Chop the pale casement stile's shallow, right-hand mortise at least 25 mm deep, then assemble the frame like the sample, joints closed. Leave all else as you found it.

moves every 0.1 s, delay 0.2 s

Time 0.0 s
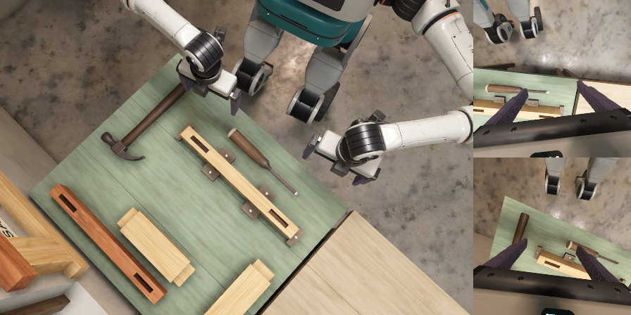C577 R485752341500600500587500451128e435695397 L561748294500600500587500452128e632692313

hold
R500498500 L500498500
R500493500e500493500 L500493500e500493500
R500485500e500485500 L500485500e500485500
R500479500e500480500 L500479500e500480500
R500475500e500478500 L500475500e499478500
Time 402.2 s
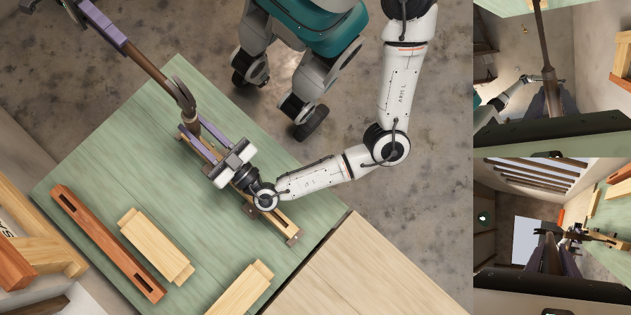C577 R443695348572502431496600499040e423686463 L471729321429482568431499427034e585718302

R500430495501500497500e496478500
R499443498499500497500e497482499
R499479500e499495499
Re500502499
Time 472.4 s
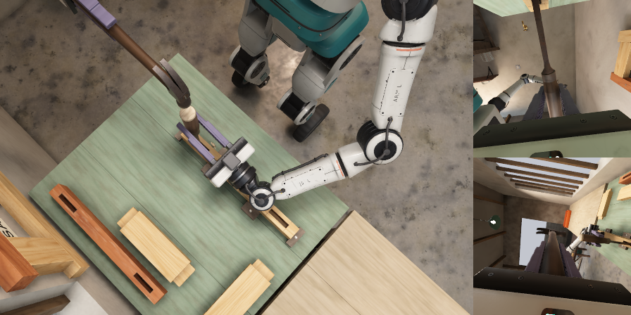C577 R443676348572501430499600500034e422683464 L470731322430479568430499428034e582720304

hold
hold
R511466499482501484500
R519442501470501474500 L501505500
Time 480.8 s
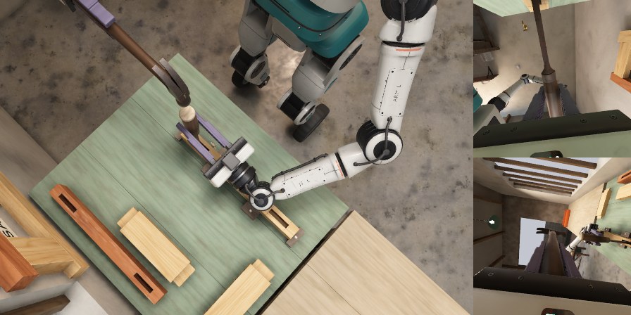C577 R443675348572501431500600501034e422682464 L470731322430478568430499428034e582720304

R518442498469500474500
R510470501
R498526501502500502500
R487595502520501521500
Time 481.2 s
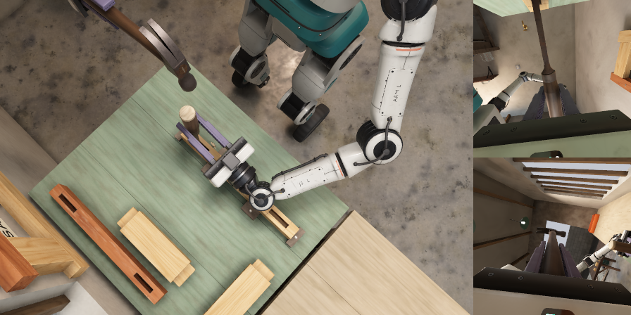C577 R447661348568466435522594474034e423689463 L470731322430478568430499428034e582720304

R482635506528501528500e499493504
R489577505515500514500e499495501
R501499500499500498500e500499501 L501505500
R507466497496501494500e500496504
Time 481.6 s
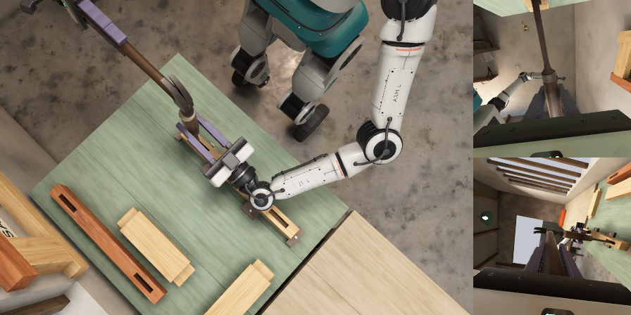C577 R442697350572501431495600497039e423688465 L470731322430479568430499428035e582720304

R509446496493500491500e500496503 L501506499
R511414496484500484500e499500497
R511407497480500480500e499505492
R505451499488500488500e500505495
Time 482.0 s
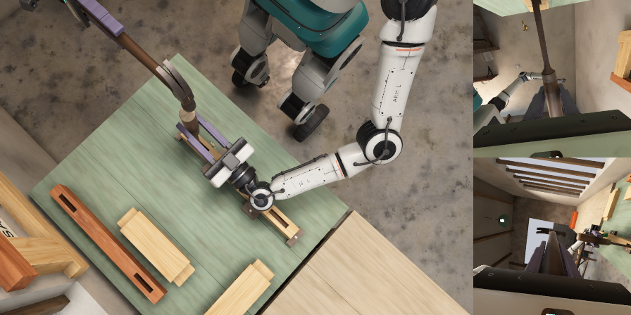C577 R445680349571486431508599487034e424688465 L470731322430478568430499428034e582720304

R497518501502499502500e501502501
R486598502520500520500e501497506
R480636506528501529500e500497503
R489578505515500514500e500500500
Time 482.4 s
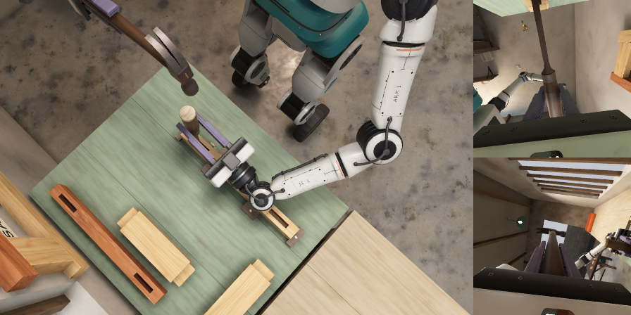C577 R446672348571479433512598483034e423688464 L470731322430478568430499428034e582721304

R500498500502500500500e500499501
R502451495503501499500e497486502 L501505499
R499427494504500498500
R499441497501500498500
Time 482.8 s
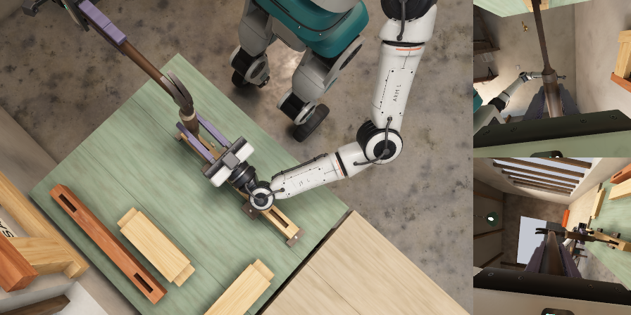C577 R442693349572499431499600497034e424689464 L470731322430479568430499428034e582720304

R500479499 L501506500
hold
hold
R512463497481500483500
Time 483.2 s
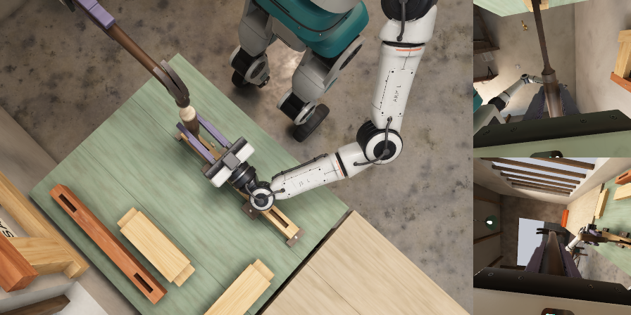C577 R442676348572503431498600502034e422681464 L470731322430478568430499428034e582721304

R521439496469500474500
R513468499 L501505500
R499525501502499502500
R486595503520500521500
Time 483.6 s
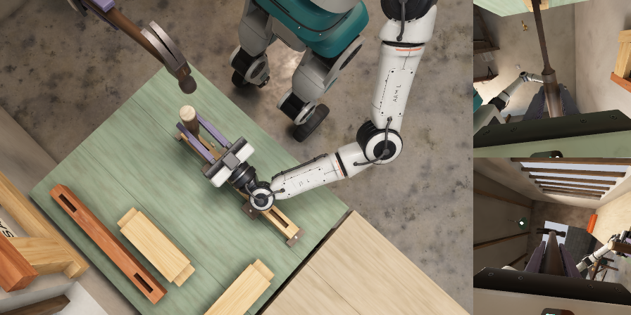C577 R448660347568468434520595475034e423688463 L470731322430478568430499428034e582721304

R480634506527501529500e499492504
R488578505515500514500e499496500
R501500501500500498500e500500501
R507466497497500494500e500496504
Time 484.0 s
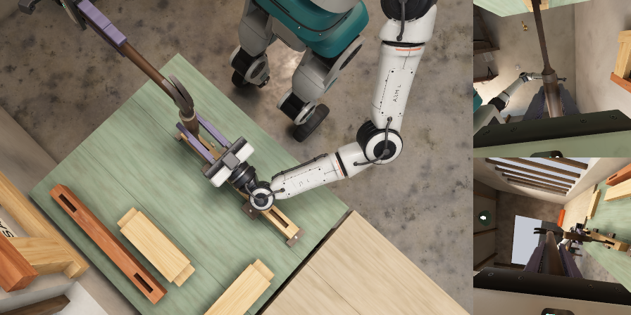C577 R442697349573502431495600498040e423688463 L470731322430479568430499428034e582720304

R510446497493500491500e499495502 L501506499
R512414496484500486500e500500499
R512407497481500481500e500506493 L501505500
R506451499489499488500
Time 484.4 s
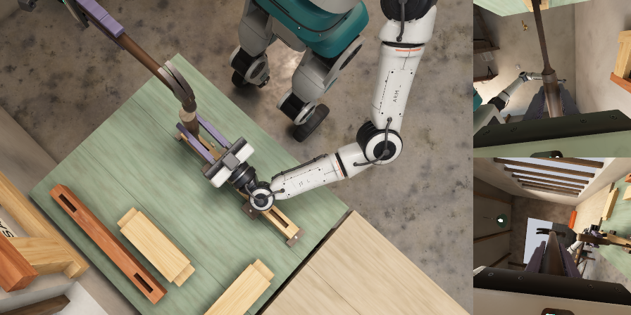C577 R445680348572488431506599489034e423688464 L470731322430478568430499428034e582721304

R497518501503499502500
R485597502519500520500 L500506500
R479636506527501529500
R488579505515501514500
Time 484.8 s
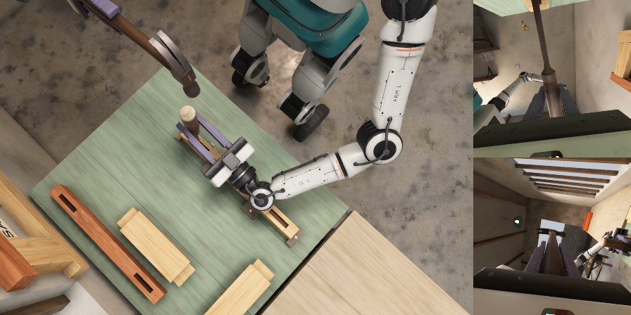C577 R445680348572492432503600491034e423687464 L470731322430478568430499428034e582721304

R501499501501500498500
R502452496501500497500e496483501
R499430495503500497500e494473500
R499442498500500497500
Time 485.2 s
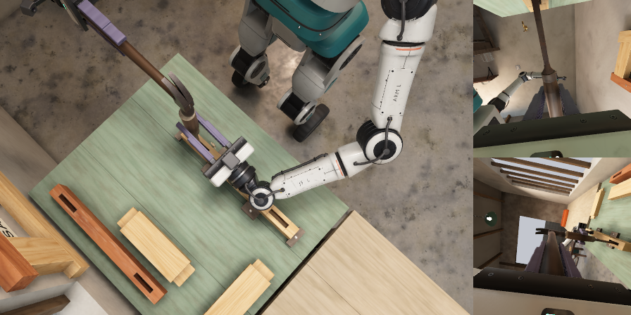C577 R443693349573500431498600498034e424690464 L470731322430479568430499428034e582720304

R500478500 L501505500
hold
hold
R513463497481500483500
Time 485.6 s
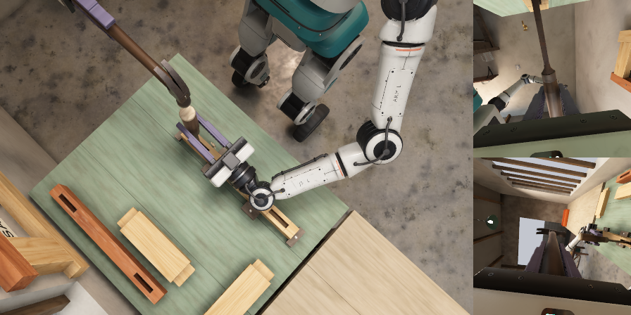C577 R442675348572503431498600502034e422682463 L470731322430479568430499428034e582721304

R522439496469501474500
R513468500
R499525501502500502500
R486595503520500521500
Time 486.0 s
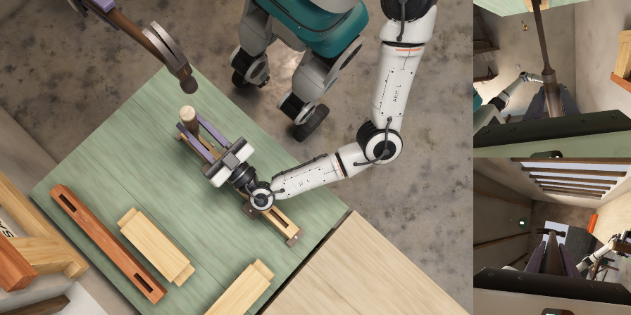C577 R448660347568468434520595475034e423689463 L470731322430478568430499428034e582721304

R480635506527500529500e499492503
R488578505515500514500e499496500
R501500501501500499500e500500501
R507466497498500496500 L501506499
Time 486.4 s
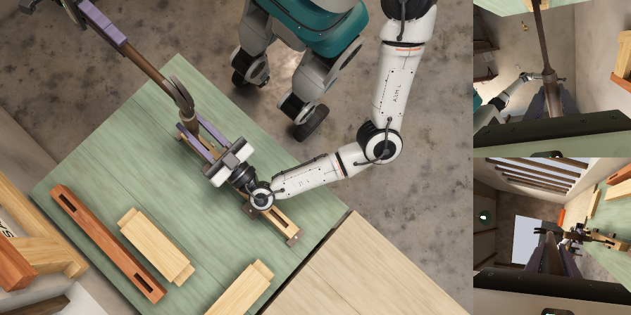C577 R442696349572503431494600498039e423687464 L470731322430479568430499428035e582720304

R509446496494500492500
R512414496484500484500 L501505500
R512407497480500480500
R506451499489500489500
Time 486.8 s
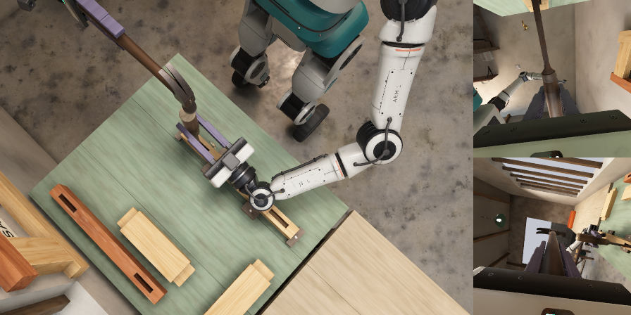C577 R446674347571483432510598486034e423688464 L470731322430479568430499428034e582721304

R497518501503500503500
R486597503519500520500
R479636506527500528500e499496500
R488578505515500514500
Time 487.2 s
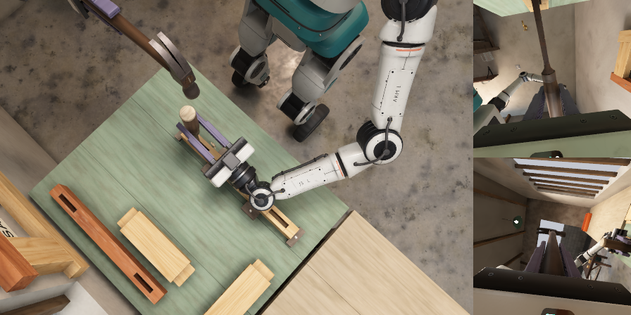C577 R447672347571484432509599485034e423688464 L470731322430478568430499428034e582721304

R501499501501501498500
R502452496501501496500
R499430495503500497500
R499442498500500498500
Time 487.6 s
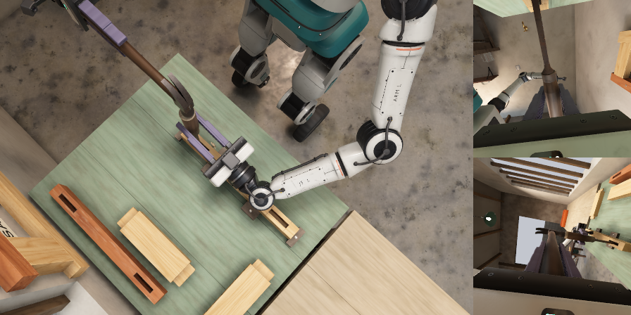C577 R443693349572500431498600498034e424689464 L470731322430479568430499428034e582720304

R500479500 L501506500
hold
R499495499496500496500
hold
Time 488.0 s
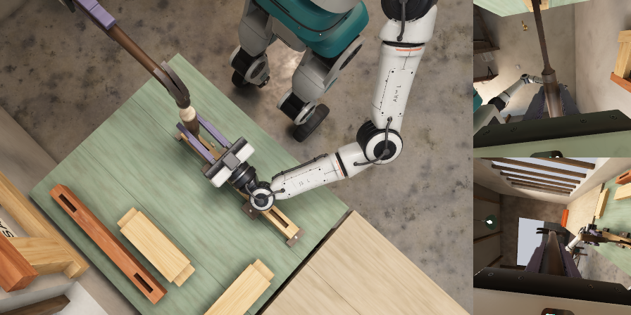C577 R442675348572503431498600502034e422682463 L470731322430479568430499428034e582720304

R501497500496500496500
hold
R500498500
hold
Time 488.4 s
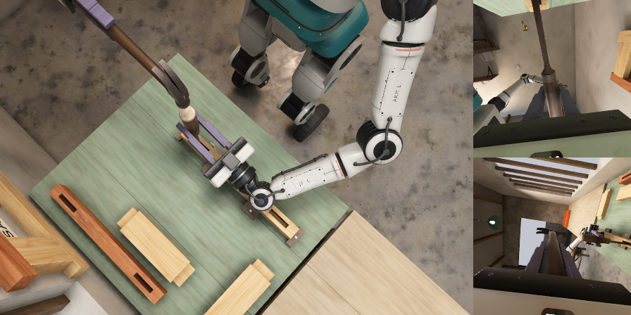C577 R442675348572500431500600500034e422683463 L470731322430479568430499428034e582720304

R500498499497500497500
R507480499489500490500
R517450499475500478500
R516454501475499479500
R504495502491499493500e502506501
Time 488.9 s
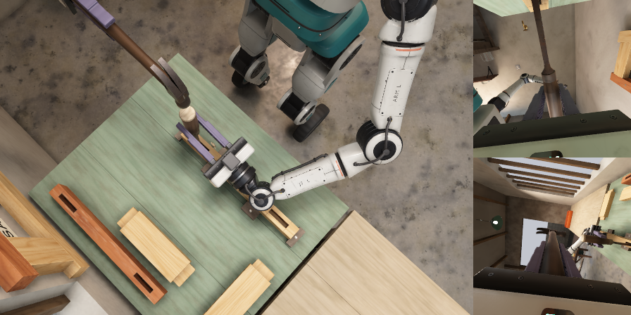C577 R443672347572493431504600495034e422684464 L470731322430479568430499428034e582720304

R492560502511500512500e499490507
R482627504527501528500e499492505
R483615506523501523500e500499502
R495527503503500503500e501503501
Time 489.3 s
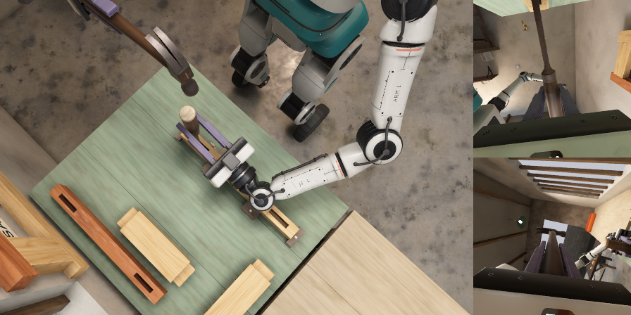C577 R446673348571480433511598483034e423688464 L470731322430478568430499428034e582720304

R505483499500500496500e501498505
R508457496497500494500e500494505
R511428496488500488500e499496501
R512405496480500481500e500502497
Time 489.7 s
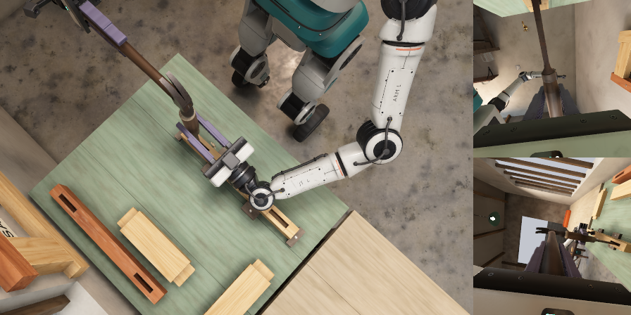C577 R443694349572496431501600494034e424689464 L470731322430479568430499428034e582721304

R509425498484499484500e500505494
R501481501495499495500e501504499
R491559501511500511500e501500504
R481628503526501526500e500497504
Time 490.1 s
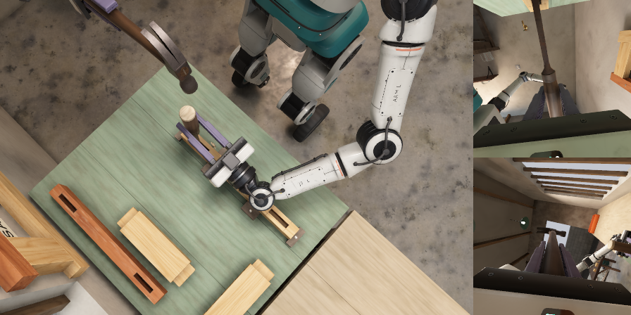C577 R448661348569468435520595475034e423689464 L470731322430478568430499428034e582721304

R483616505523501523500e500499501
R495527503503500503500e501503501
R502475498502501498500e499492504
R500436494504500498500e495477501
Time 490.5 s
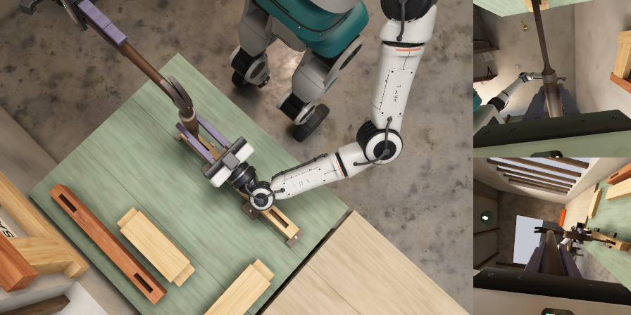C577 R442696349573500431496600496036e423688464 L470731322430479568431499428035e582721304

R499429496502500497500e494477496
R500461499500500498500e498490499
R499489499499500499500e500499500
R499495499e500502499
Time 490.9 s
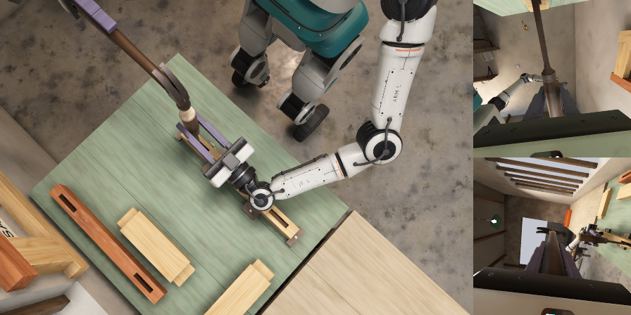C577 R443676348572500431500600500034e422682464 L470731322430478568430499428034e582721304

R500496499496500496500e500504498
Re501505500
hold
hold
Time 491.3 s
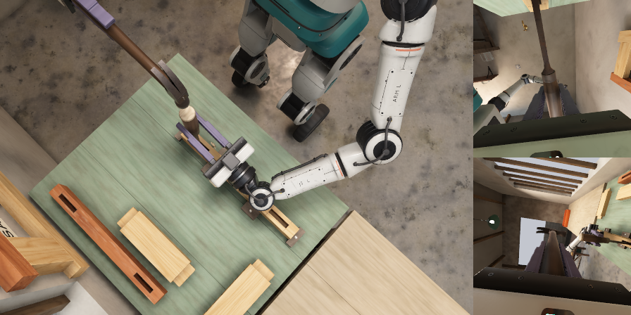C577 R442675348572501431499600500034e422681464 L470731322430478568430499428034e582721304

R513465500482500484500
R522441500470500474500
R512469502480500484500
R498525502502500502500
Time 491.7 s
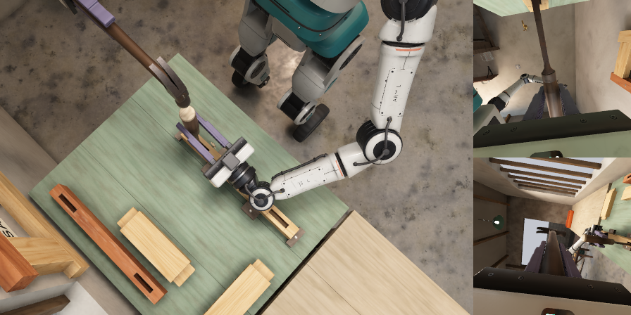C577 R444670348572488431508599491034e423684464 L470731322430478568430500428034e582720304

R486595503520500521500
R481635506527501529500
R489578505515500514500
R501499500500500498500
